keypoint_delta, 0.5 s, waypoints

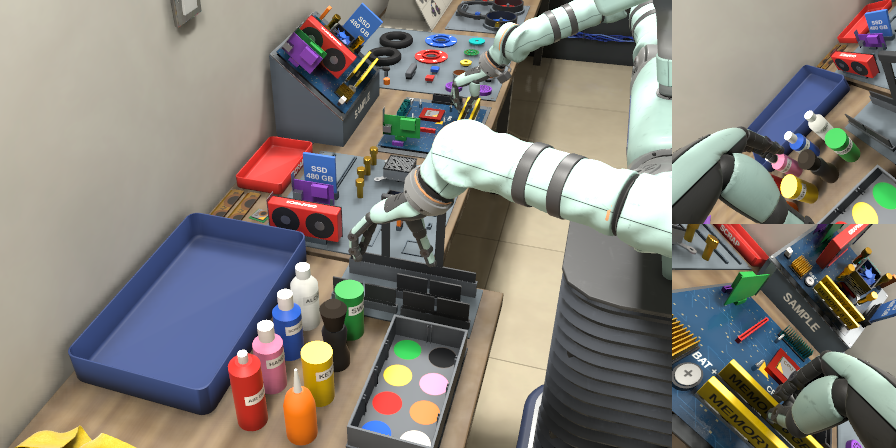R 279 803 1574, -1 100 0, -93 -1 37, 0, tips 12 34 104, 18 45 106, 3 46 105. L 57 608 768, 6 100 -2, 94 -6 -33, 81, tips 13 10 103, 18 -89 104, 3 -90 105. Base. Camera 841, -2 58 81, 100 4 0

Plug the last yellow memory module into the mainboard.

R500495501506500496497500499t499497500i500503499m501503499 L499499503500500500500500500 B500500500
